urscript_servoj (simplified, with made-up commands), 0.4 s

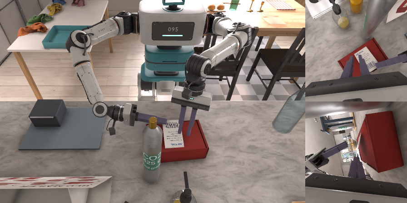R joints 99 37 -137 76 -142 -56 -20, 560 -59 119, 13 98 -14, -35 -9 -93, 0. L joints 107 3 -103 51 -77 78 -153, 633 12 153, 25 -8 -97, -34 -94 -1, 21. Torso joints 381. Base. Camera 1107 -127 776, -71 3 -70, 2 100 2
right: servoj([1.7324, 0.6397, -2.3860, 1.3298, -2.4842, -0.9791, -0.3538])
right: rq_move(255)
left: servoj([1.8623, 0.0526, -1.8022, 0.8920, -1.3358, 1.3581, -2.6638])
left: rq_move(213)
set_torso([0.381])
set_base([0.000, 0.000, 0.0000])

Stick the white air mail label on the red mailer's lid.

right: servoj([1.6719, 0.6327, -2.3757, 1.3074, -2.4810, -0.9829, -0.3973])
left: servoj([1.8055, -0.0344, -1.8198, 0.8649, -1.3668, 1.3050, -2.6006])
set_base([0.000, 0.000, 0.0002])
